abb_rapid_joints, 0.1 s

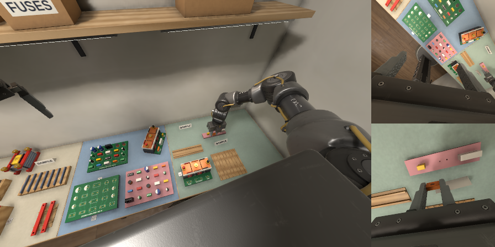R joints 78 41 -121 84 -50 -6 -41, 500 -373 73, 1 0 -100, -9 -100 0, 28. L joints 152 36 -129 120 -70 42 -166, 421 290 558, 0 0 -100, 50 -87 0, 110. Torso joints 926. Base. Head -20 52. Camera 121 -26 795, 58 -21 -79, -34 -94 0
T_ROB_R: MoveAbsJ [77.5,41.0,-121.1,84.0,-49.9,-6.1,-41.3], vmax, fine, tool0;
T_ROB_R: g_MoveTo 27.8;
T_ROB_L: MoveAbsJ [151.8,36.4,-128.8,120.0,-69.6,42.2,-165.7], vmax, fine, tool0;
T_ROB_L: g_MoveTo 110.0;
Set_torso [926.1];
Set_base [0.0,0.0,0.0];
Set_head [-20.1,52.0];

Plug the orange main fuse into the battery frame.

T_ROB_R: MoveAbsJ [78.3,41.3,-119.4,95.8,-53.7,-12.5,-32.1], vmax, fine, tool0;
T_ROB_R: g_MoveTo 0.0;
T_ROB_L: MoveAbsJ [151.8,36.4,-128.9,119.9,-69.6,42.2,-165.8], vmax, fine, tool0;
Set_base [0.1,0.0,0.0];
